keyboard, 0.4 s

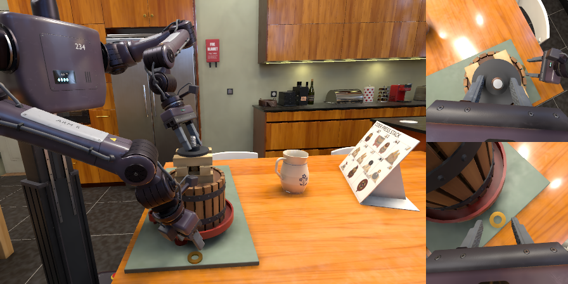R -72 402 522, 27 89 37, 81 0 -59, 54. L -69 187 688, 41 89 -21, -46 0 -89, 49. Base. Camera 1265, -1 25 97, 100 3 0

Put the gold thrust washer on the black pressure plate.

R> d2 f16 w3 L> a5 r19 w3 z5
